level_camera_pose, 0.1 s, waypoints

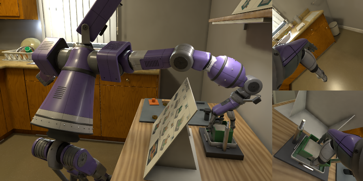R 369 420 836, 7 100 2, -99 6 14, 47, tips 15 4 125, 15 89 126, 6 44 74, -10 40 66. L -325 349 1549, 0 100 0, -37 0 -93, 96, tips 15 12 123, 21 -106 124, 4 -106 125, -13 -107 122. Base. Camera 1356, 0 29 96, 100 -2 0
R592605459507600502401506514047t500500500i500500500m500500500r500500500 L419587637500600500463500407096t500500500i500500500m500500500r500500500 B500500500

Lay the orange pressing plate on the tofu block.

R592594459506600501401506514048t500499500i500501500 L419587637500600500462500407096
